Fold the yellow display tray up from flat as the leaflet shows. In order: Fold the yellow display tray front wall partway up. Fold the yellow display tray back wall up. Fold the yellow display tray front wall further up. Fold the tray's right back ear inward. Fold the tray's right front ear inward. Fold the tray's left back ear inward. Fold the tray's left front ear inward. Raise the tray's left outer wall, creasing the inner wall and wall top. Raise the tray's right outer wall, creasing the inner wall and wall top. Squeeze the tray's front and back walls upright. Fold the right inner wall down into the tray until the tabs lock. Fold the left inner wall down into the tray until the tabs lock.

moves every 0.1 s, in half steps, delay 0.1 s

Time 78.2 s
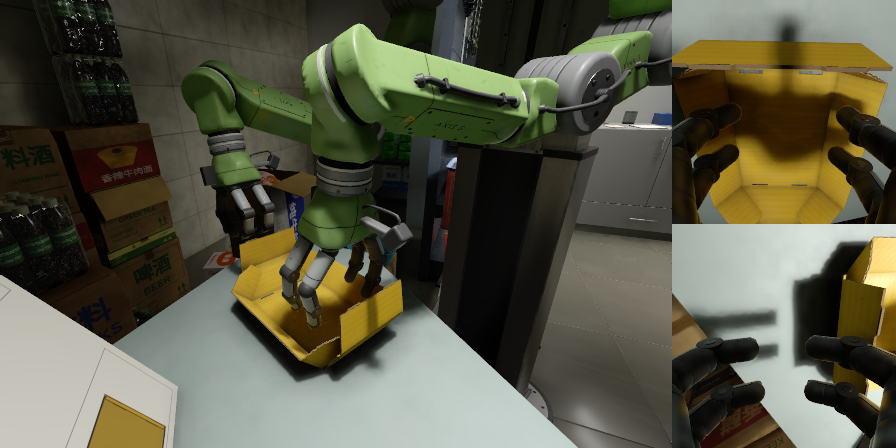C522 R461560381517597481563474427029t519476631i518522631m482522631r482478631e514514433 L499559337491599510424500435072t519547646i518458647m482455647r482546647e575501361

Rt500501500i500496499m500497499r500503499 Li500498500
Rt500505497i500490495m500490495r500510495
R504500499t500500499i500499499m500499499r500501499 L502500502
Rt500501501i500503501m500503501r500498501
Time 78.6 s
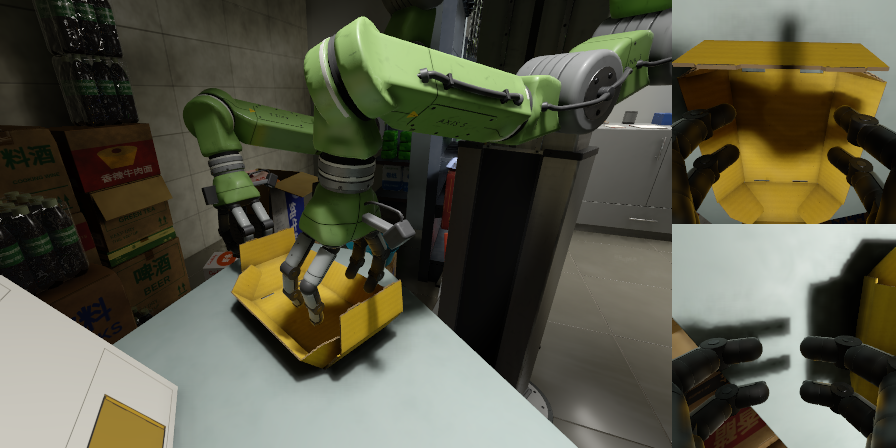C522 R460567382520595477562469428022t519479630i518517630m482517629r482482630e514516435 L499558337491599511424500435075t519545646i518455646m482455646r482545646e575500361

hold
R502498502
R505498503 L505500503
R507498503
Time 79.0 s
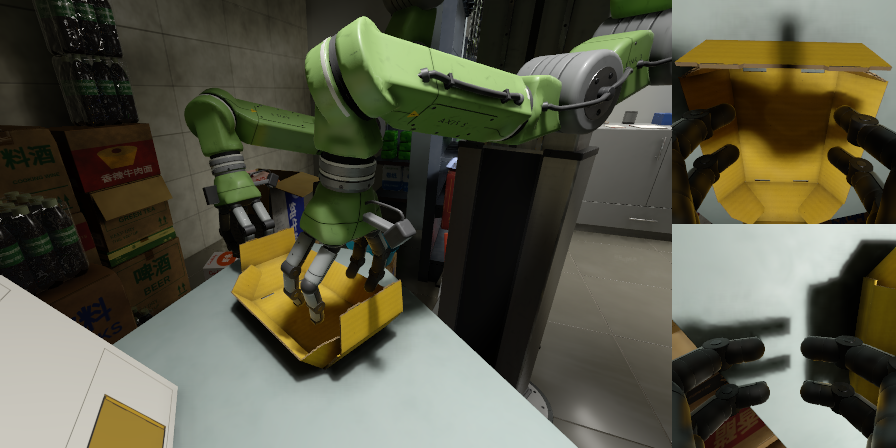C522 R460566382520595477562469428024t519480631i518520630m482520630r482481630e514516435 L499558337491599511424500435075t519545646i518455647m482455646r482545646e575500361

hold
hold
hold
Lt500501500i500499500m500499500r500501500
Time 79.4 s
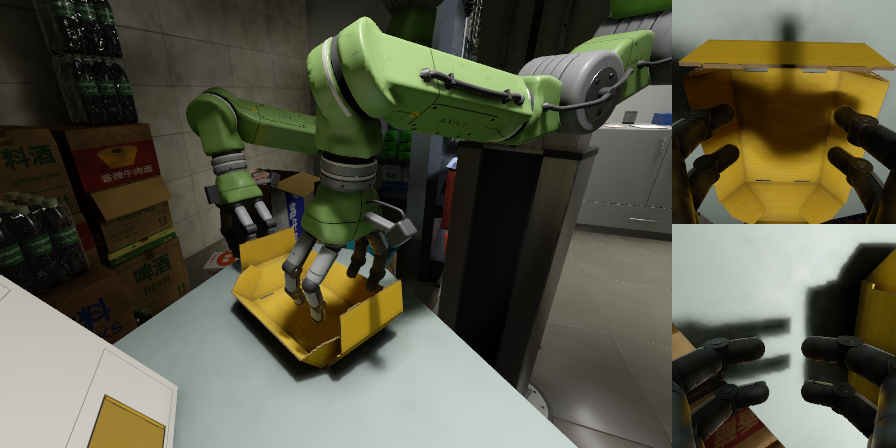C522 R461566382520595477562469428024t519480631i518520631m482520630r482481630e515517435 L499558337491599511424500435075t519545646i518455647m482455646r482545646e576501361

Lt500512500i500488500m500488500r500512500
Lt500532496i500467496m500467496r500532496
Lt499544488i500455489m500453488r500547488
Lt499542481i500455482m500455482r500545482
hold
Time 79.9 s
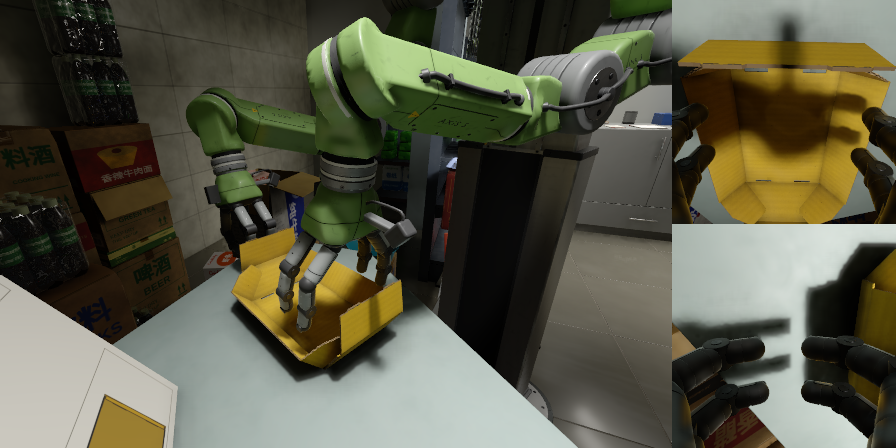C522 R461566382520595477562469428024t519480631i518520631m482520630r482481630e515516435 L499558337491599511424500435126t519575643i518426644m482426644r482574644e576501361

Lt500511492i500486490
Lt500510492
Lt500507494
Lt500502497
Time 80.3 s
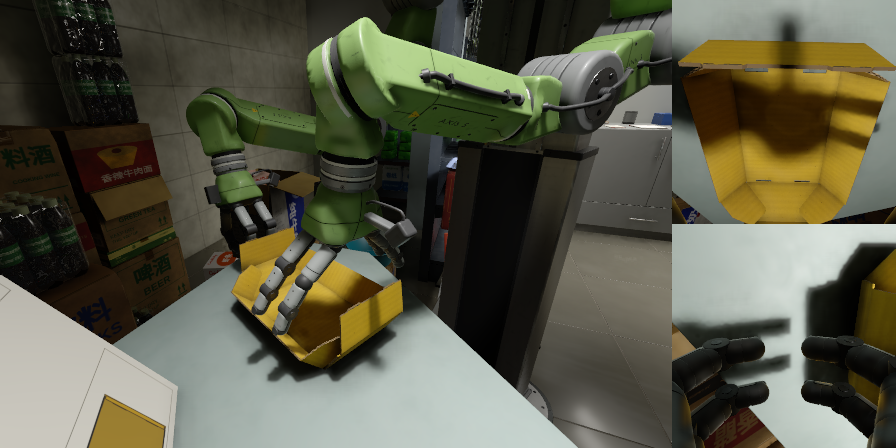C522 R461566382520595477562469428024t519480631i518520631m482520630r482481630e515516435 L499558337491599511424500435126t518599630i518398629m482398629r482602629e576501361

R502498500 L502504500
R504498497 L502524500
L504544499
L506554499
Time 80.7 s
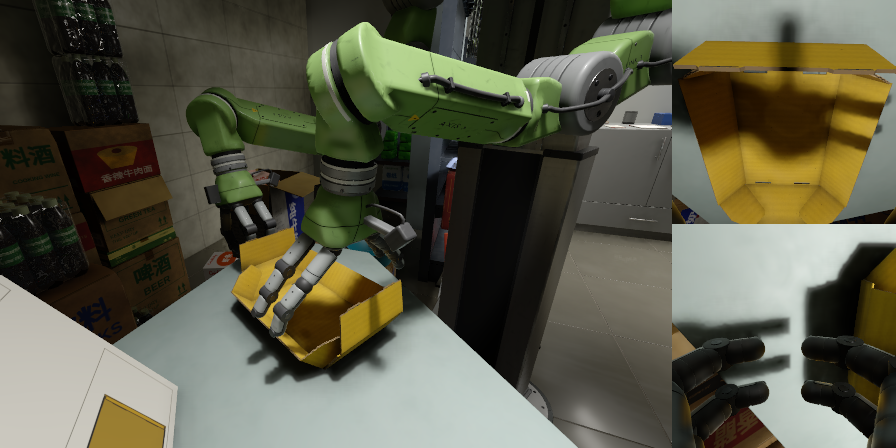C522 R461566382520595477562469428024t519480631i518520631m482520630r482481630e515516435 L499560337491599511424500435126t518601627i518397628m482398629r482602629e576501361

L504548499
L504528499
hold
hold
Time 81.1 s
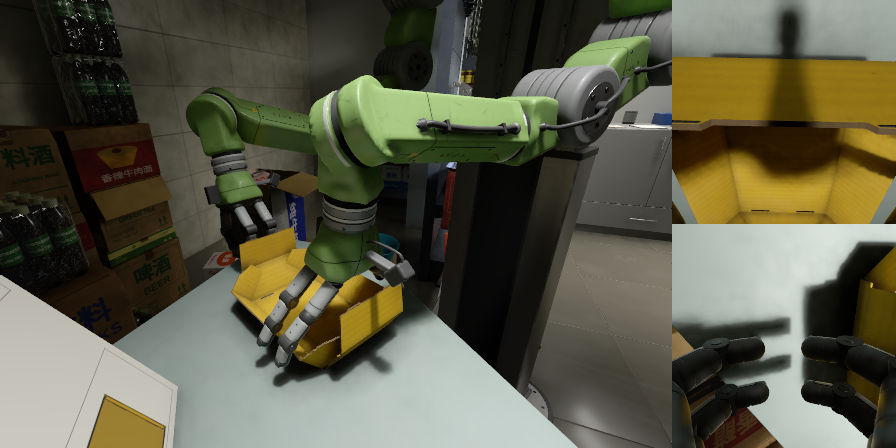C522 R461566382520595477562469428024t519480631i518520631m482520630r482481630e515516435 L500569337492599511424501435126t518601627i518397628m482398629r482602629e576504361

hold
Li500501500
Lt500495505i500506505m500505504r500495504
Lt500486512i500515511m500514511r500486511
Lt500478517i500522515m500523515r500477515
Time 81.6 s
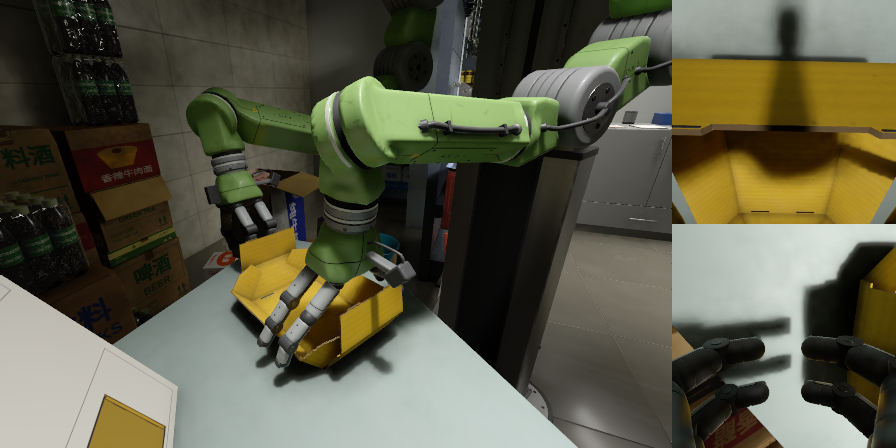C522 R461566382520595477562469428024t519480631i518520631m482520630r482481630e515516435 L500569337491599511424500435126t518600628i518400630m482399629r482601629e576505361

L502500502t500477515i500523514m500523514r500477514
Lm500519510r500482510
Li500516508m500514507r500489505
L502510500500498500500t500493503i500513506m500510504r500493503
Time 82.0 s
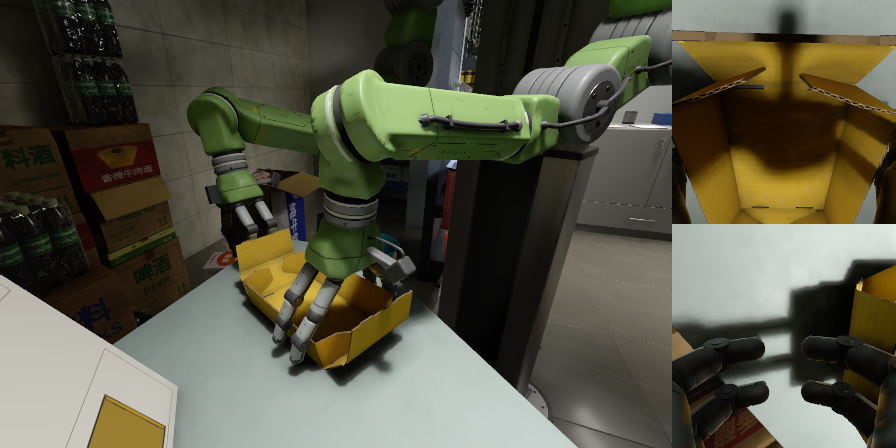C522 R461566382520595477562469428024t519480631i518520631m482520630r482481630e515516435 L500568337491599511424500435126t518579644i518416642m482419643r482579644e576504361

Li500510505m500507503r500495502
R502498500 L502504502t501496501i500508503r500498501
Li500507503r500501500
Lm500499500r500501500
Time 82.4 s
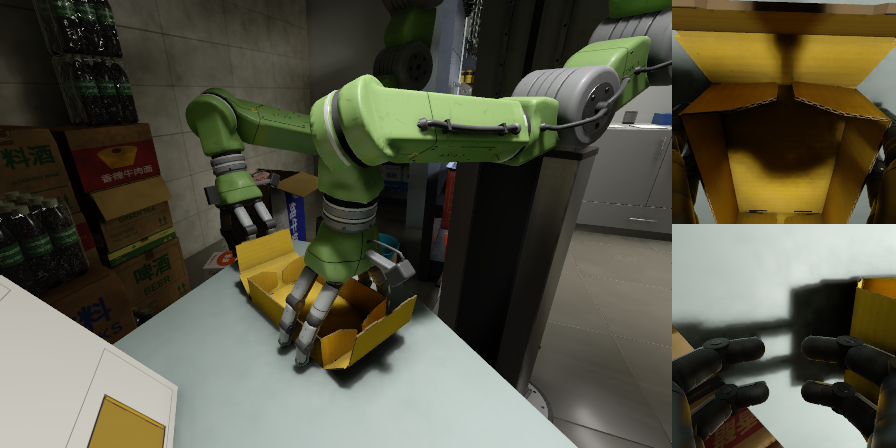C522 R461566382520595477562469428024t519480631i518520631m482520630r482481630e515516435 L500569337491599510424500435126t518573647i518427647m482428647r482573647e576505361

Lt500499500
R502500500 Li500500499m500502499r500496500
R505500495498500498500 L502498500t500501500i500498499m500508499r500490500
R509500492 L502496500t500498501i500501500m500503500r500496501
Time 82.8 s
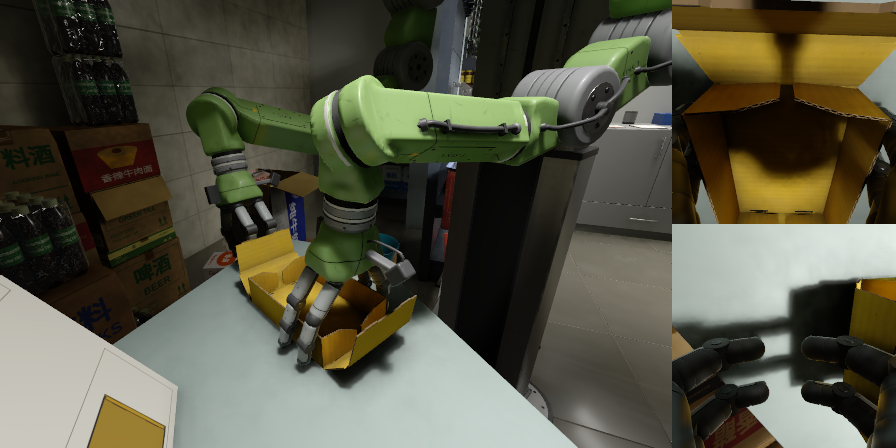C522 R461566382520595477562469428024t519480631i518520631m482520630r482481630e515516435 L500569337491599510424500435126t519572647i518429648m482429648r482573647e576505361

R510500490 L502494500t500491502i500511503m500506503r500496502
R510500490498500498500 L502494502t500486503i500520505m500513505r500486505
R512500490 Lt500485503i500523505m500519505r500479505
R516498485495500497500 L502498502t500488502m500518503r500480503
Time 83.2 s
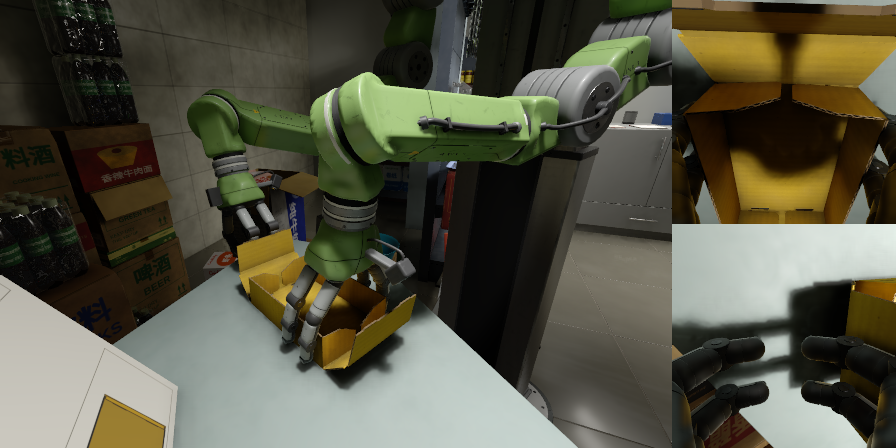C522 R463567379521595475562468428024t519480631i518520631m482520630r482481630e515517434 L500568337491599511424500435114t519565648i518435649m482436649r482566649e576504361

R524498475493500493500 Li500515502
R531496468490500492500 Lt500489501m500517502
R534494465488500490500
R534492465488498492500
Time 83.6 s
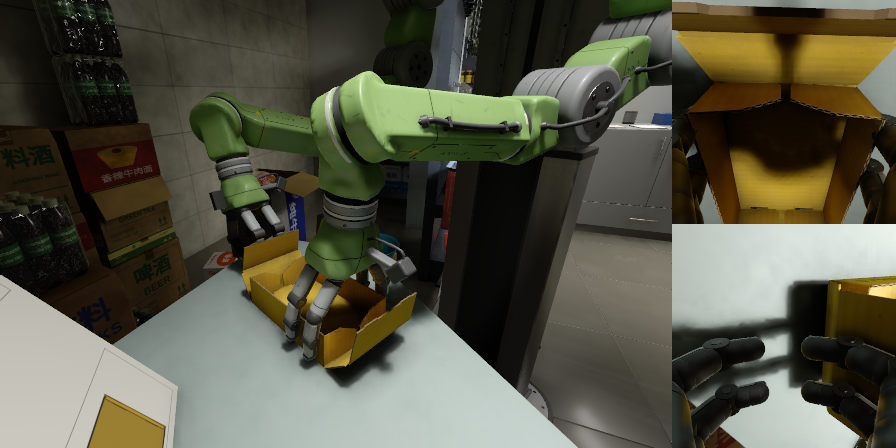C522 R467566374525592471560462430024t519480631i518520631m482520630r482481630e516517434 L500568337491599511424500434109t519563648i518438649m482438650r482562649e576504361

R531490468493500493500
R529490470495500495500
R525492473
R524496475499502506500
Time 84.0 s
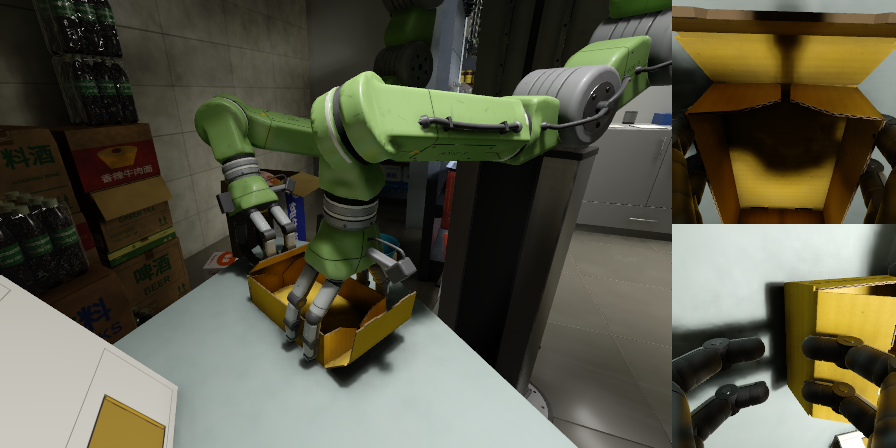C522 R473565367530589466558455432024t519480631i518520630m482520630r482481630e517518433 L500568337491599511424500434109t519563648i518438649m482438649r482562649e576504361

R520500476500508522500
R514506479496514543500i500503502m500502502
R507510482487520572500i500504503m500501501
R500508488478524591500i500504503
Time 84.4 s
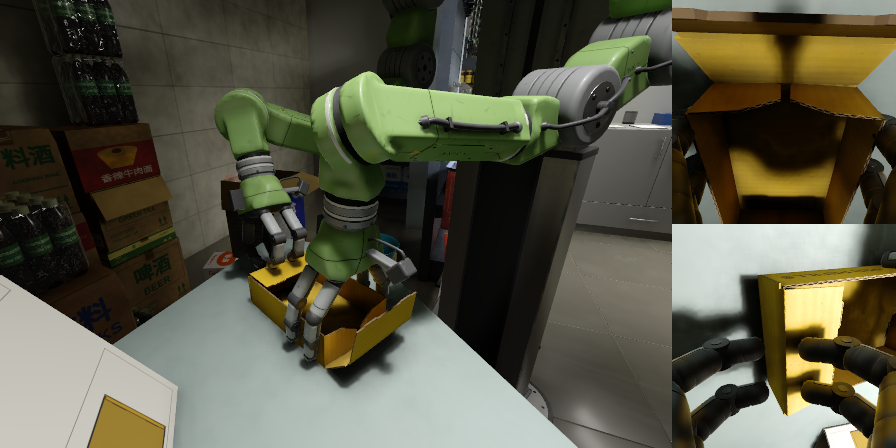C522 R476564362514592464561463430022t519480631i518518629m482520630r482481630e525520434 L500568337491599511424500434109t519563648i518437649m482438649r482562649e576504361

R498502490474520598500i500502502 L502498502
R499500492474512590500
R501498494478506567500
R503500495481502542500i500499500
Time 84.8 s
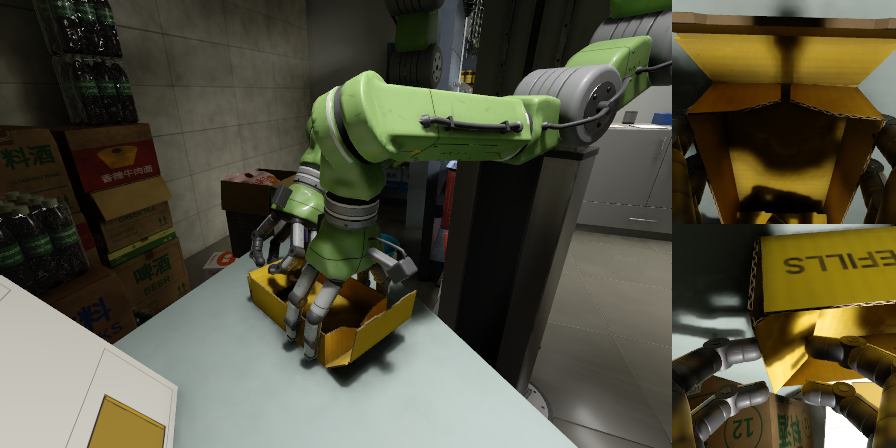C522 R474565359454576454565493424026t519480631i518522632m482520631r482481630e545527452 L500568337491599511425500434109t519563648i518438649m482438649r482562649e576504361

R502500498488500523500i500498500
hold
Ri500498500
Ri500498499
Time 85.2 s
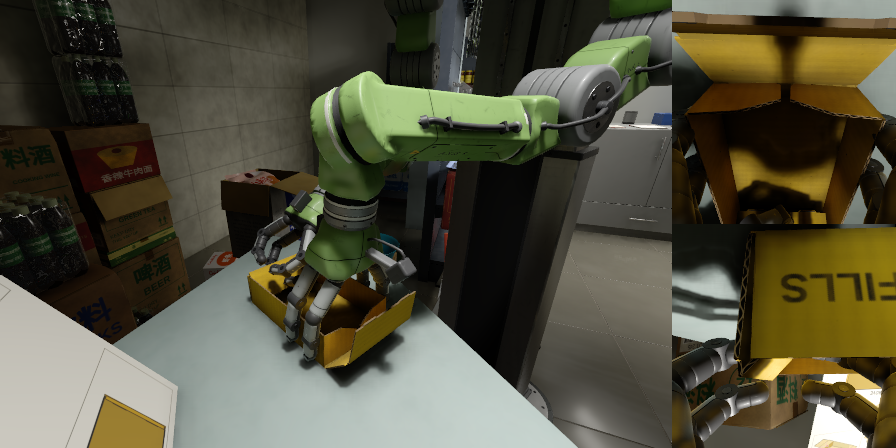C522 R473565358440562449565500424026t519480631i518522632m482520631r482481630e549527458 L500568337491599511424500435109t519563648i518438649m482438649r482562649e576504361

Ri500497499
hold
R500498502i500497499
Ri500497498
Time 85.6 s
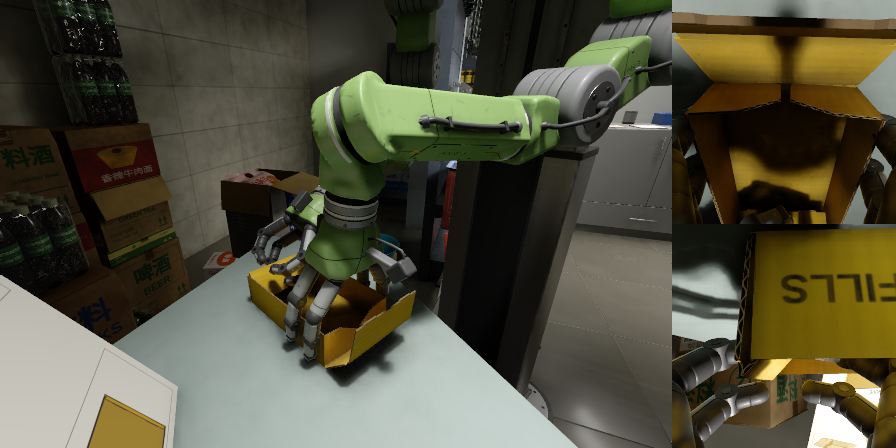C522 R473565358440561448565500424025t519480631i518521632m482520631r482481630e549527458 L500568337491599511424500435109t519563648i518438649m482438649r482562649e576504361

hold
R500500502
hold
hold
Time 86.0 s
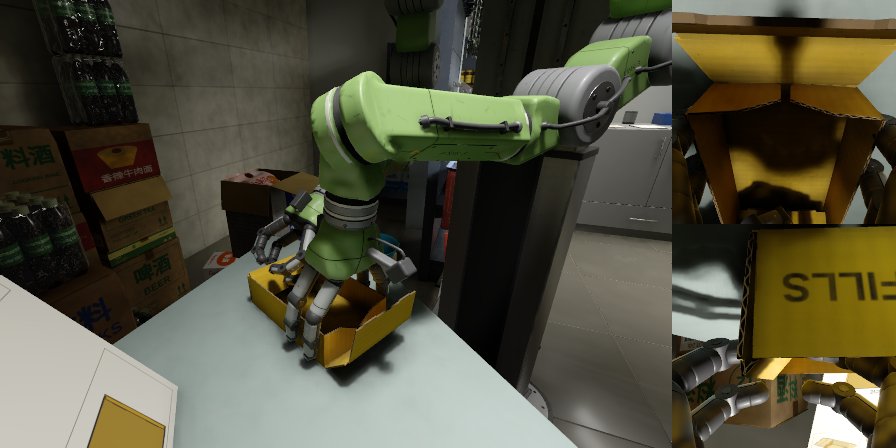C522 R473565358440561448565500424024t519480631i518520630m482520631r482481630e549527458 L500568337491599511424500435109t519563648i518438649m482438649r482562649e576504361

R501498504t500501500m500499500r500501500 Lt500491502i500513502m500515502r500485502
R499498506t500505500i500499500m500495500r500505500 Lt500496501i500506501m500507501r500493501
R499498508i500500501 Lt500501500i500500501m500500501r500501500
R499500506t500504500i500500501m500495500r500505500 Li500499500m500499500
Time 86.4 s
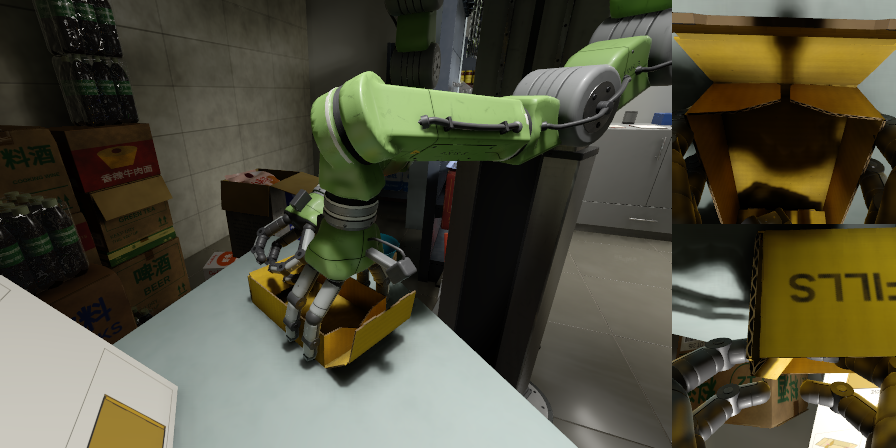C522 R473565359440561449565500424021t519483631i518520631m482518631r482483631e549527458 L500568337491599511424500435111t519563648i518437649m482437649r482563649e576504361

R499500504t500503500i500500499m500495500r500505500 Lt500501500i500499501m500499501r500502501
R499500504t500503500i500499499m500495500r500505500 Lt500502500i500499501m500499501r500502501
R499498504t500503500m500495500r500505500 Lt500503500i500499501
Rt500503500i500499500m500495500r500505500 Lt500507500i500496499m500496499r500504499
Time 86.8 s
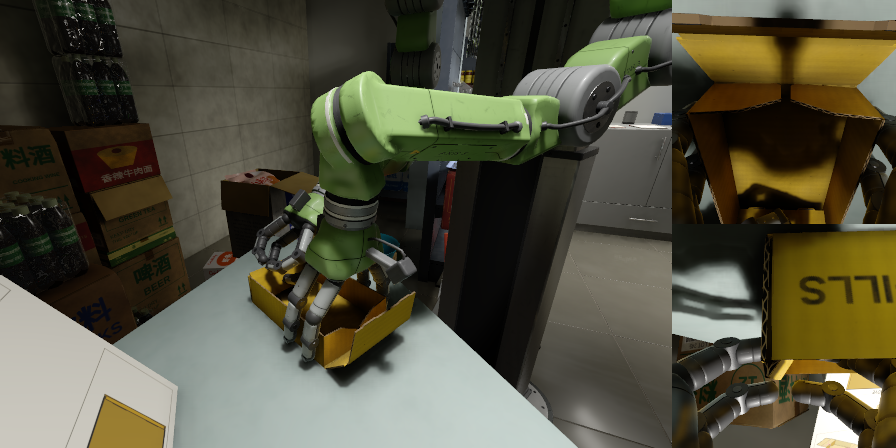C522 R473565360440561448565500424018t519487631i518521631m482512631r482489631e549527459 L500568337491599511424500435118t519567647i518433649m482434649r482567649e576504361

R498498502t500503500m500495500r500505500 Lt500509499i500494498m500494498r500505498
Rt500501500m500495500r500505500 Li500493498m500492497r500507498
Rt500500499i500497499m500498499r500502499 Lt500502499i500496498m500495498r500505498
Rt500503497i500492496m500495496r500505496 Lm500498499r500502499
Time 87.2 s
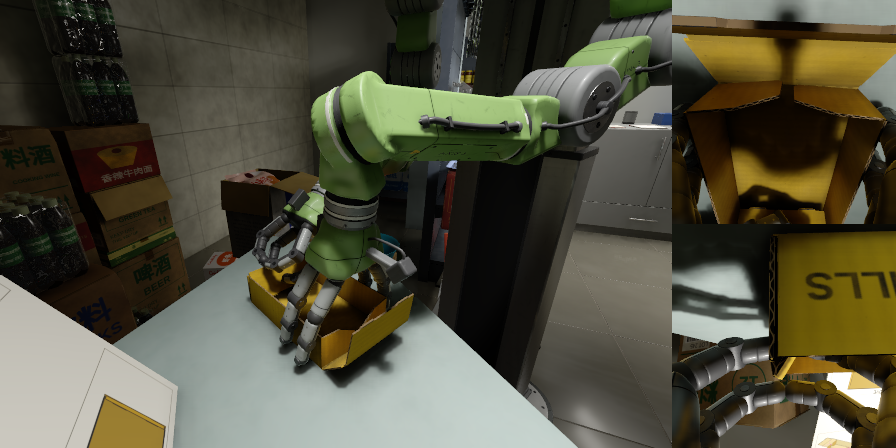C522 R472565360440561449565500424017t519489631i518522631m482507631r482494631e549527459 L500568337491599510424500435126t519576646i518426647m482427647r482574647e576504361

Ri500491495m500494495r500506495 Lt499498500
Rt500504497i500493496
Rt500504498i500494498m500494497r500506497
Ri500495499
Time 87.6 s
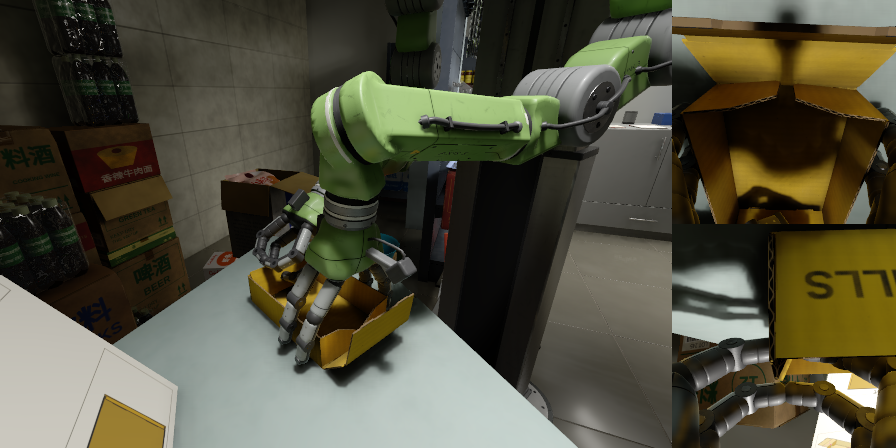C522 R472565360440561448565500424011t519490629i518517629m482506629r482494629e549527459 L500568337491599511424500435126t518574646i518426646m482426647r482574647e576504361

hold
Rt500504498i500494498m500493497
Rr500507497
Lt501500501
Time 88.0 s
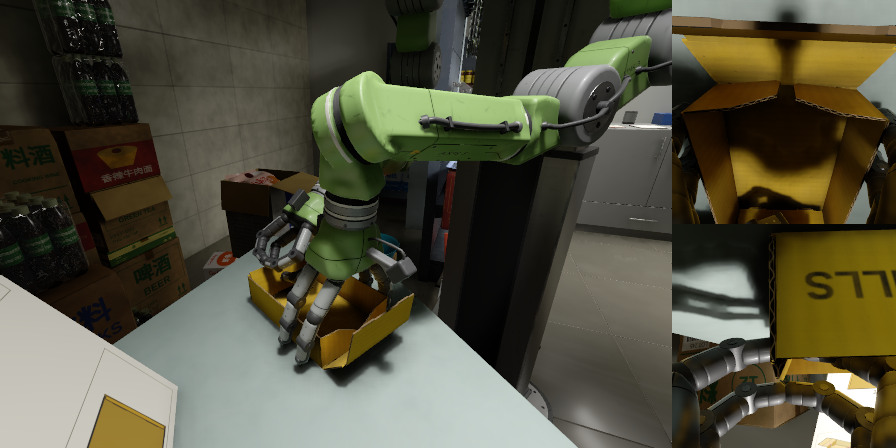C522 R472565360440561448565500424010t519490630i518517630m482506630r482494629e549527459 L500568337491599511424500435126t518574646i518426646m482426647r482574647e576504361

R502500500
hold
R502500502 Lt500498500
hold
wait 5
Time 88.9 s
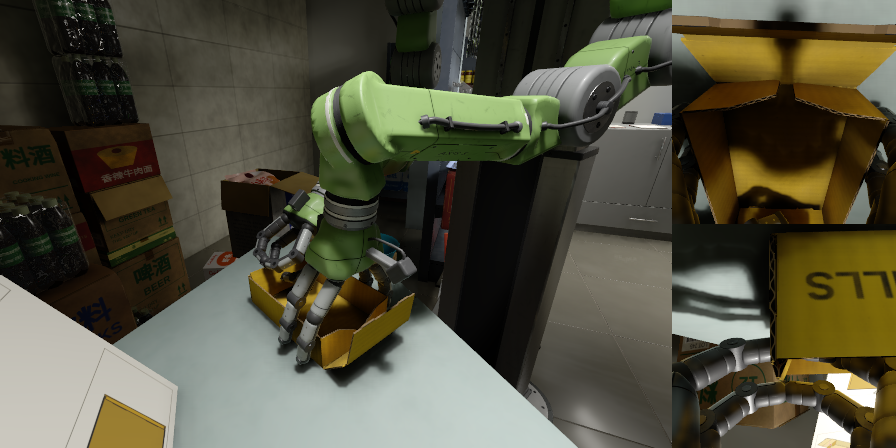C522 R472565360440561448565500424010t519490630i518517630m482506630r482495630e550527459 L500568337491599511424500435126t519574647i518426646m482426647r482574647e576504361

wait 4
Lt499500500
hold
hold
hold
Lt501500500
hold
hold
hold
Rt500507497i500491496m500489494r500510494
Rt500507496i500490495m500488493r500511493
Rt500507496i500489495
Rm500488493r500512493
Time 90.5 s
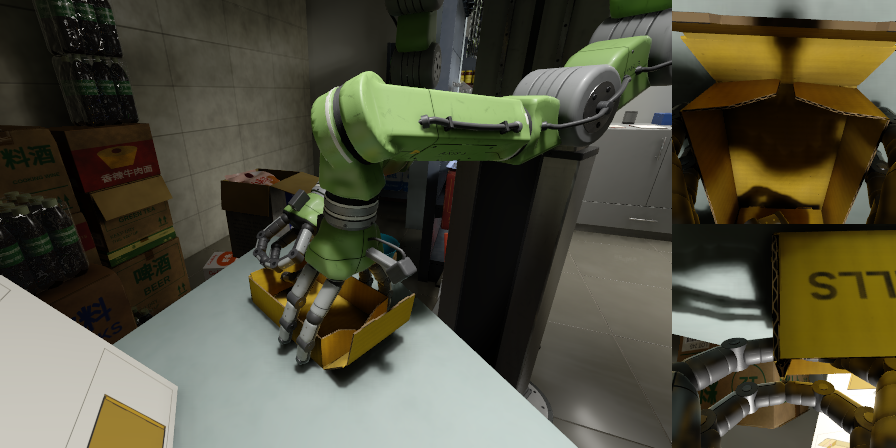C522 R472565360440561448565500424008t519492630i518516629m482506630r482495630e550527459 L500568337491599511424500435126t519574646i518426646m482426647r482574647e576504361

hold
hold
hold
R502504500t500506497i500491496m500489494r500511494
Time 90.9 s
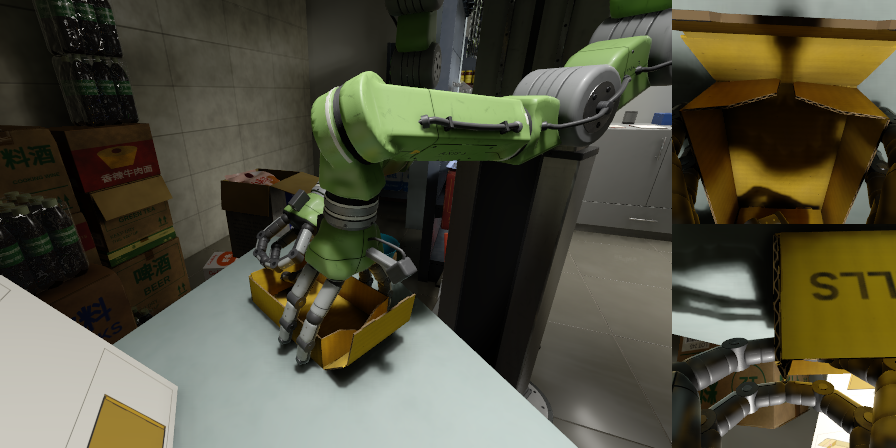C522 R472565360440561448565500424008t519492629i518516630m482506630r482495630e550527459 L500568337491599511424500435126t519574646i518426646m482426647r482574647e576504361

R502508500r500510494
R502514502
R502520502t500507496i500490495m500487492r500512492 Lt499500501
R502526502t500508496i500489495m500486491r500514492
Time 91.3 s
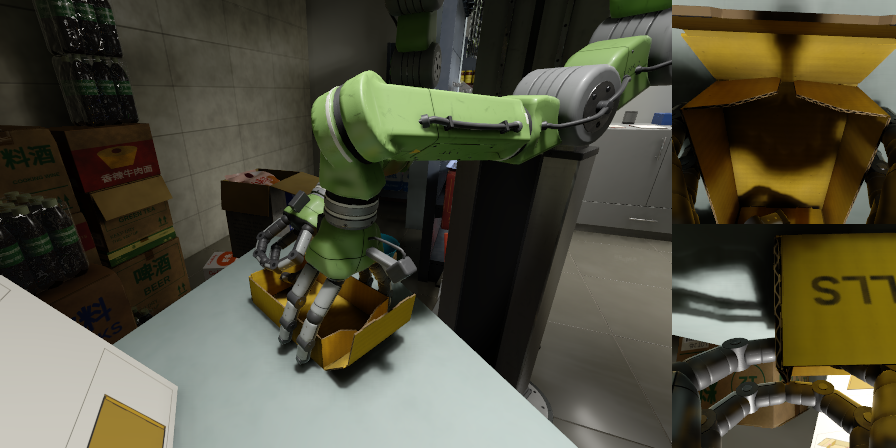C522 R472565360440561448565500424006t519492629i518514629m482506630r482495630e549527459 L500568337491599510424500435126t519574646i518426646m482426647r482574647e576504361

R502532502i500488494m500484490r500515490
R503538504t500510495i500487493m500483489r500516490
R503540504t500511494i500486492m500481488r500517488
R503540504r500517489
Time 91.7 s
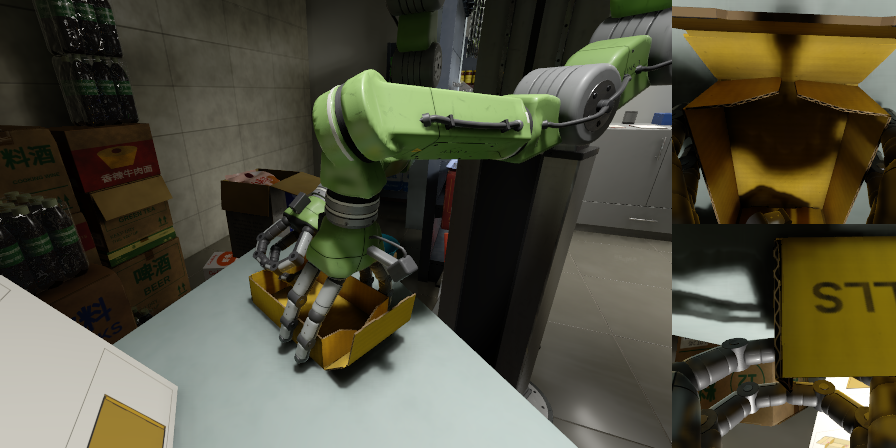C522 R472566360439559447566501425002t518492629i518510628m482507629r482496629e549527459 L500568337491599510424500435126t518576646i518426646m482426647r482574647e576504361

R503540504i500490493m500481489 Lt500497501
Lt500496501
hold
hold
R503542504
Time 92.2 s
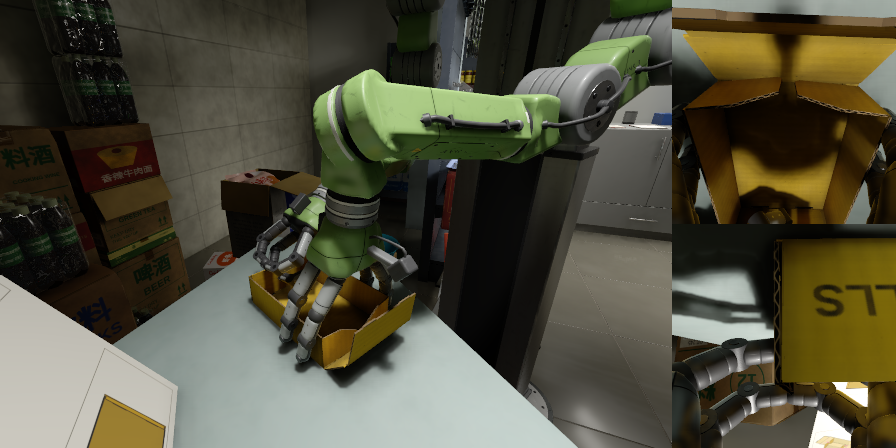C522 R472566360439559447566501425002t518492629i518510627m482507629r482496629e549528458 L500568337491599510424500435126t518574647i518426646m482426647r482574647e576504361

R503546504
Lt501497501
Lt501498500
hold
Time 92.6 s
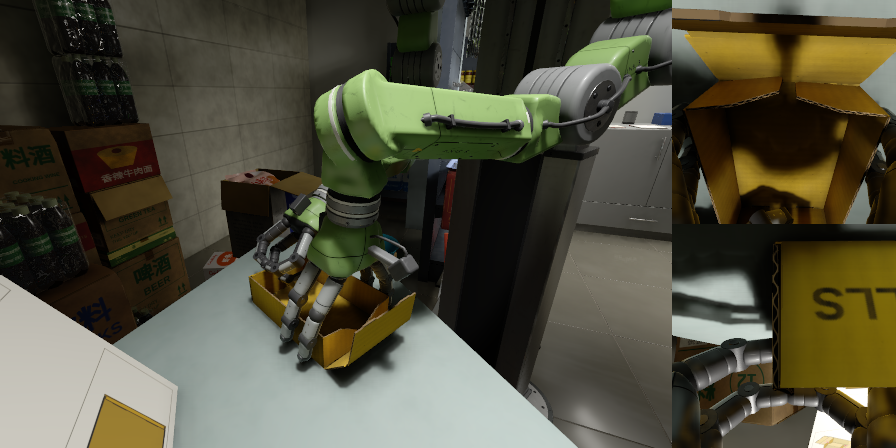C522 R472566360439559447566501425002t518491629i518509627m482507629r482497628e549528458 L500568337491599510424500435126t518573647i518426646m482426647r482574647e576504361

hold
R503542506
hold
L497498496t500500501
L497476496
L497452496t500501500
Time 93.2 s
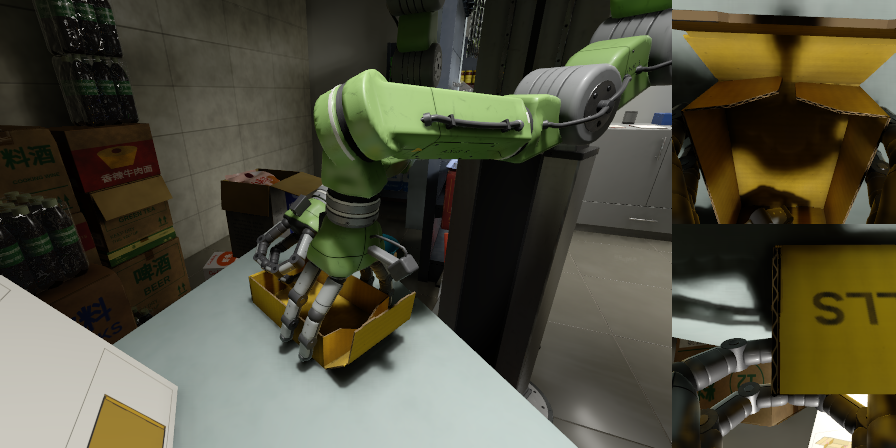C522 R472567359439559447566501425002t518491629i518509627m482507629r482497628e549528458 L500568337491599510424500435126t519573647i518426646m482426647r482574647e576504361

L499430494
Re502502500 L503426493e500466498
L501450494
L499482496
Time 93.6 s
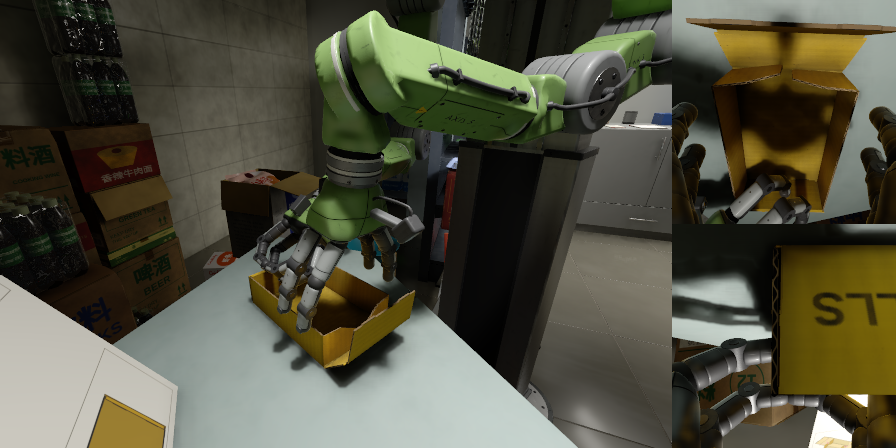C522 R472567360439559447566501425002t518491629i518509627m482507629r482497628e549528458 L501555337490599510424499434126t519573647i518426646m482426647r482574647e576500361

L497500496
hold
hold
hold
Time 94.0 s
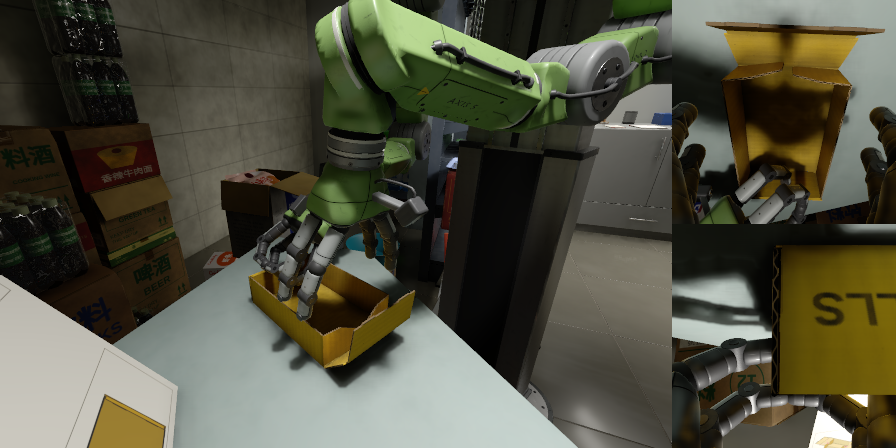C522 R472567359439559447566501425002t518491629i518509627m482507629r482497628e549528458 L501552336491599510424500435126t519574647i518426646m482426647r482574647e576498361

L495502495
L493504493
L493504493
hold
L497504496
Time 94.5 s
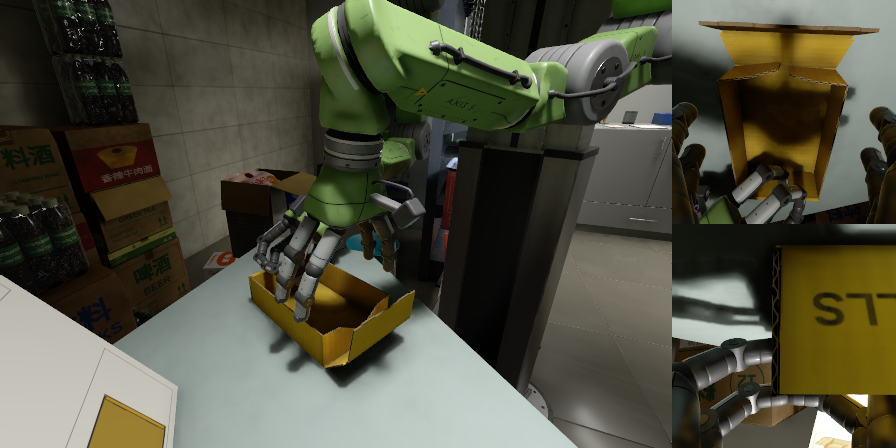C522 R472567359439559447566501425002t518491629i518509627m482507629r482497628e549528458 L500553336491599510424500435126t519574647i518426646m482426647r482574647e575498361

hold
hold
L506482487506476497500t500494500i500507501m500506500r500494500
L516462475511450494500t500489500i500512501m500511500r500489500
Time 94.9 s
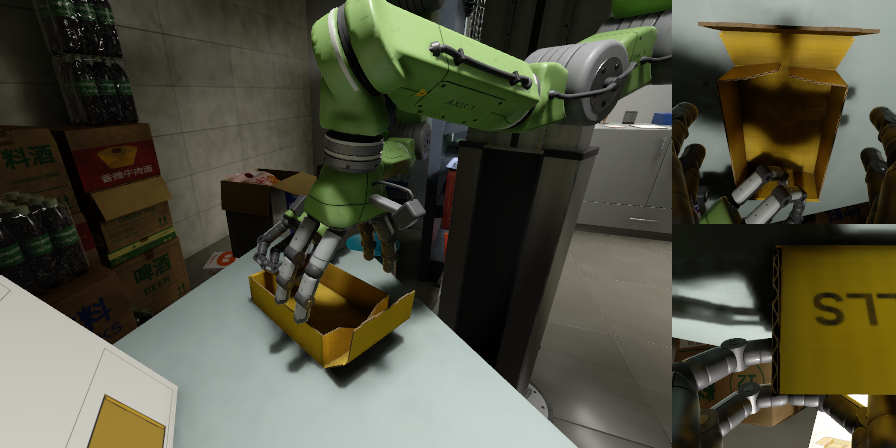C522 R472567359439559447566501425002t518491629i518509627m482507629r482497628e549528458 L501553336491599511425500434126t519573647i518426646m482426647r482574647e575498361

L526460463513438494500t500489500i500512501m500511500r500489500
L530472456515438491500t500491499i500511499m500510499r500490499
L534484453515438491500t500494499i500510499m500510499r500490499
L536492451515440491500t500495500i500510500m500511500r500489500
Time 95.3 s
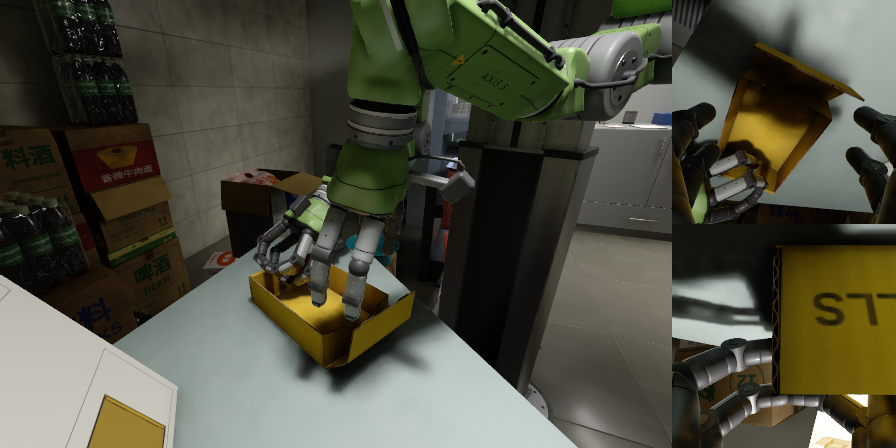C522 R472567359439559447566501425002t518491629i518509627m482507629r482497628e549528458 L506545328490598516461511409103t519560647i518441647m482440647r482560647e577497358

L538506450515440491500t500495500i500512500m500512500r500488500
L536514451515440491500t500493501i500512498m500512498r500488498
L534522453513438492500t500492500i500511494m500512494r500488494
L530530456513438494500t500492500i500512488m500513488r500487488
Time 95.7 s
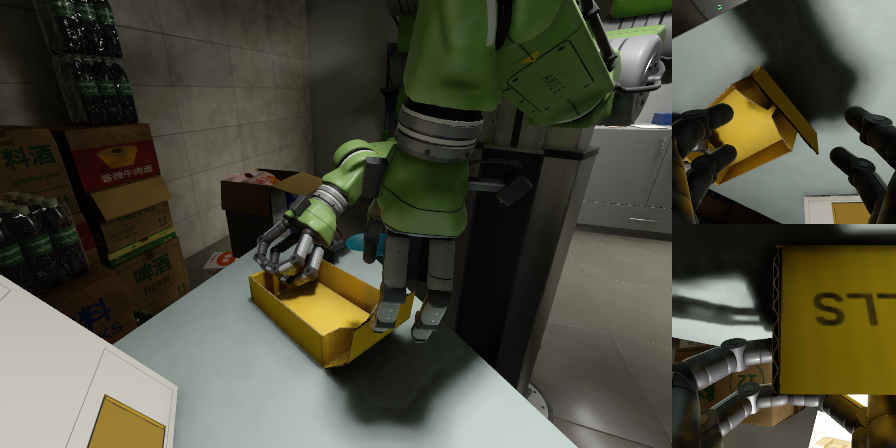C522 R472567359439559447566501425002t518491629i518509627m482507629r482497628e549528458 L514546319487597521503521402081t519553647i518455646m482455646r482545646e580498354

L527542460515438493500t500492498i500512486m500512486r500488486
L524548465515440491500t500491495i500511490m500511490r500489490
L518554474513444492500t500491491i500510495m500510495r500490495e514522497
L511558484509452494500t500490488i500510499m500510499r500490499
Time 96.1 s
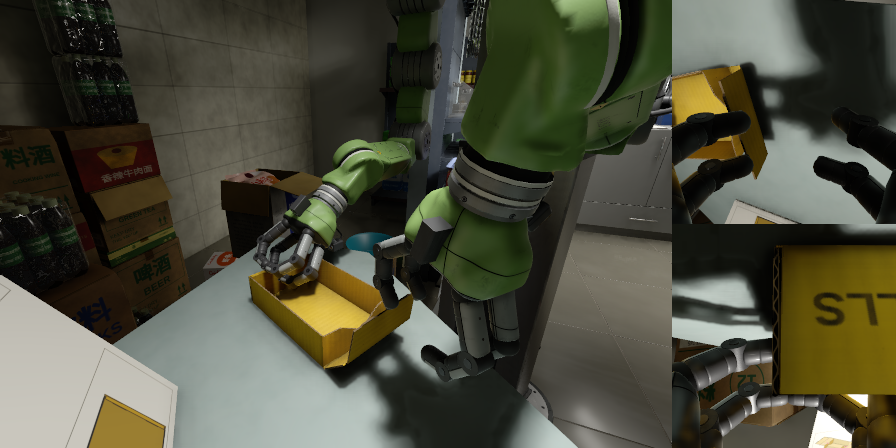C522 R472567359439559447566501425002t518491629i518509627m482507629r482497628e549528458 L520554312482596524546529416055t519541643i518470632m482470631r482530631e583503351

L505564493506470497500t500489489i500506500m500506500r500494500
L494560501t500490493i500506500m500505500r500495500
L481540516502498502500t500492497
L467518533505500505500t500493499
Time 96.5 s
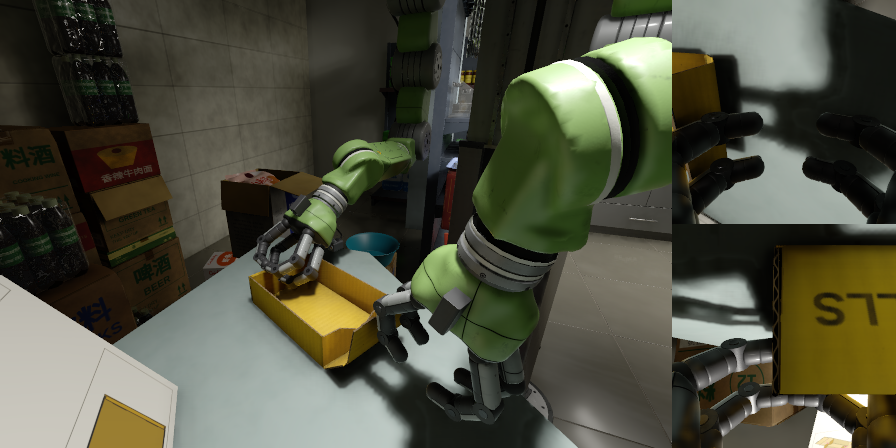C522 R472567359439559447566501425002t518491629i518509627m482507629r482497628e549528458 L521566311480595524560531427034t519528631i518479631m482478631r482522631e585508352

L463504539507500507500t500494500
L465500539510500508500t500495500
L466498535512500510500t500499499i500503498m500504498r500496498
L467496533512500510500t500497497i500508496m500508496r500492496
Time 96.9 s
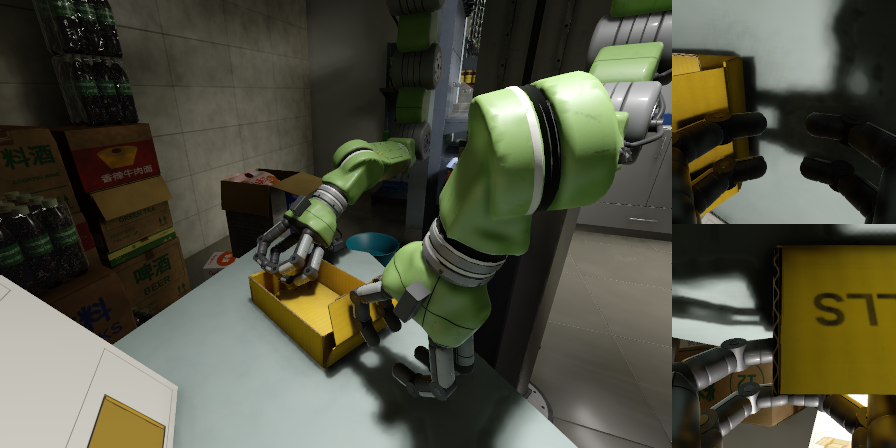C522 R472567359439559447566501425002t518491629i518509627m482507629r482497628e549528458 L514566319475592529559538429025t519521631i518480631m482480631r482520631e584510354

Re500500500 L469494532509500506500t500499500i500499500m500499500r500501500e497520505
Re500498500 L471494530505500505500r500503501e495528507
L473496527m500495502e495522507
Re500502500 L474500523498500502500e496516509
